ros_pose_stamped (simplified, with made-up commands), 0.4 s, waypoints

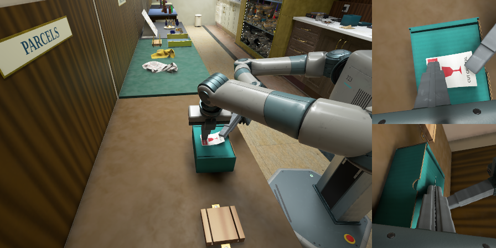R 626 111 873, 59 74 -32, 44 4 90, 0. L 696 118 871, 4 -38 -93, -100 -9 0, 0. Base. Camera 744 672 1338, 3 -80 -60, -100 -4 0
right_pose: {position: {x: 0.6264, y: 0.1110, z: 0.8726}, orientation: {x: 0.387, y: 0.714, z: 0.574, w: 0.101}}
right_gripper: {position: 0.0000}
left_pose: {position: {x: 0.6965, y: 0.1183, z: 0.8708}, orientation: {x: 0.725, y: -0.662, z: 0.143, w: 0.130}}
left_gripper: {position: 0.0000}
base: {forward: 0.0000, left: 0.0000, turn_left: 0.000}

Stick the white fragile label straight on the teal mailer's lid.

right_pose: {position: {x: 0.6202, y: 0.1080, z: 0.8774}, orientation: {x: 0.388, y: 0.714, z: 0.574, w: 0.101}}
right_gripper: {position: 0.0100}
left_pose: {position: {x: 0.6962, y: 0.1179, z: 0.8678}, orientation: {x: 0.722, y: -0.665, z: 0.142, w: 0.131}}
base: {forward: 0.0000, left: 0.0001, turn_left: 0.000}
